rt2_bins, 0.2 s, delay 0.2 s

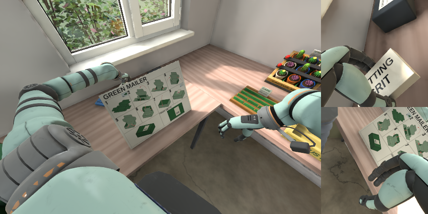R 377 -40 1013, -11 -2 -99, -13 99 -1, 28, tips 12 19 104, 18 60 105, 3 60 105. L 477 584 904, 0 1 -100, -96 -29 0, 54, tips 13 -3 105, 18 -70 105, 3 -70 105. Base. Head 34 46. Camera 104 47 1406, 51 38 -77, 55 -83 -5

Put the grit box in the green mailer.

0 128 128 128 128 128 128 164 128 128 128 128 128 128 128 128 128 127 117 166 140 125 109 130 128 128 128 128 128 128 128 128 128 128 128 128 128 128
